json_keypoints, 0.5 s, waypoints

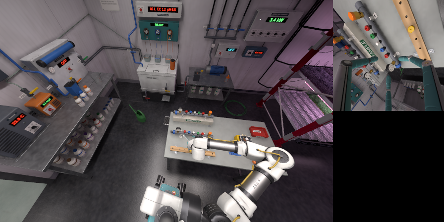R 489 -48 189, 62 21 -76, -54 81 -23, 72, tips 0 -43 199, 37 21 200, -37 21 199. Base. Camera 50 16 1115, 58 18 -80, 30 -96 0
{"arm": {"points": [414.5, -73.1, 279.6, 514.2, -85.5, 199.3, 464.0, -11.0, 178.4], "thumb": [0.0, -42.8, 199.1], "index": [36.6, 21.0, 199.7], "middle": [-36.7, 21.4, 199.3]}, "base": [0.0, 0.0, 0.000]}

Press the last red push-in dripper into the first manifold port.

{"arm": {"points": [385.9, -84.5, 283.3, 491.1, -94.9, 210.1, 442.4, -19.7, 187.7], "thumb": [0.0, -42.6, 199.0], "index": [36.0, 21.0, 199.7], "middle": [-36.4, 21.4, 199.4]}, "base": [0.0, 0.2, 0.000]}
